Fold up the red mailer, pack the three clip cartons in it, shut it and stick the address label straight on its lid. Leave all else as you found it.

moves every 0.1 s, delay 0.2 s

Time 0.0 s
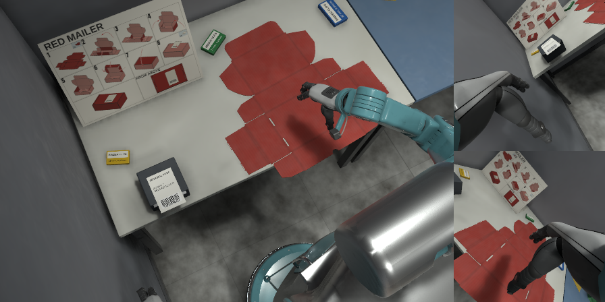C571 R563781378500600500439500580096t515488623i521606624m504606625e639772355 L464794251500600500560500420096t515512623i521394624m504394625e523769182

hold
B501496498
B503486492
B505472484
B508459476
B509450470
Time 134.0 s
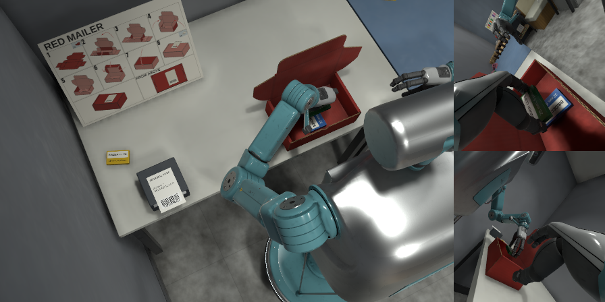C571 R632802405424564489437423490068t515505624i521588625m504588625e712774354 L571816399491598518409500458080t514498625i521402627m504404625e514793328

L499517500
L499510500
L500508500
L500507500
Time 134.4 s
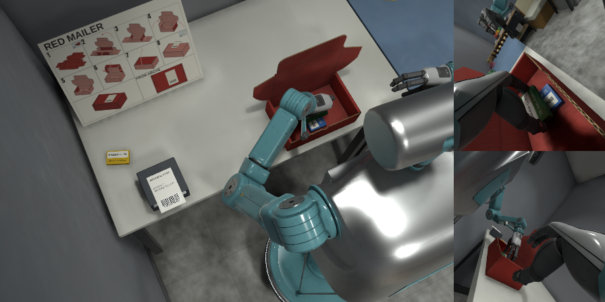C571 R632802405424564489437423490068t515505624i521588625m504588625e712774354 L571826399492598519409500458080t514498625i521402627m504404625e514796324

hold
hold
hold
L500501500t501489500i500504501m500506500
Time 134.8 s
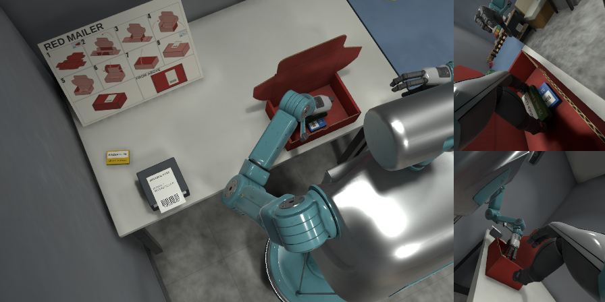C571 R632802405424564489437423490068t515505624i521588625m504588625e712774354 L571828399492598519409500458080t514498625i521402627m504404625e515796323

Lt500501500i500499500m500501500
Lm500499500
Lt500501500i500499500m500498500
Lt500501500m500497500
Lt500502500m500497500
Lt501511499i500497499m500492500
Li500495499
hold
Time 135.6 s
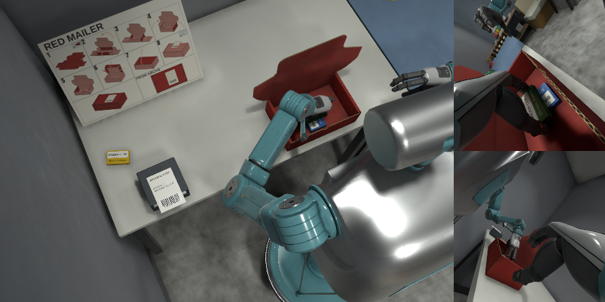C571 R632802405424564489437423490068t515505624i521588625m504588625e712774354 L571828399492598519409500458086t514502624i521400626m504401625e515796323

Li500497499
hold
hold
Li500498499
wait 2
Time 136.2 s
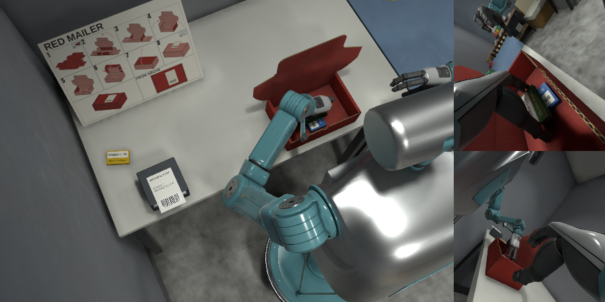C571 R632802405424564489437423490068t515505624i521588625m504588625e712774354 L571828399492598519409500458096t515512623i521396625m504394625e515796323

hold
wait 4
L500492500
L500479500
L497465499
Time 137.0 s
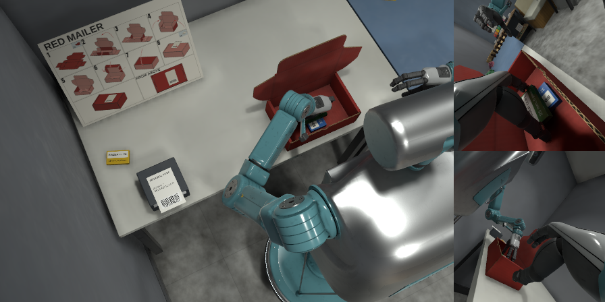C571 R632802405424564489437423490068t515505624i521588625m504588625e712774354 L571828399492598519409500458096t515512623i521398625m504394625e515796323

L491457497500498500500
L479460492499495500500e488492502
L465473486499492500500e481496488
L454487482499489500500
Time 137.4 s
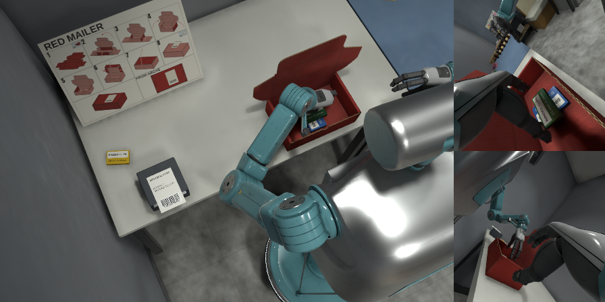C571 R632802405424564488437423490068t515505624i521588625m504588625e712774354 L569815398491598519410501457096t515512623i521398625m504394625e512793327

L449496481499488500500
L448500481500488500500
L449501481500488500500
L449501481499488500500
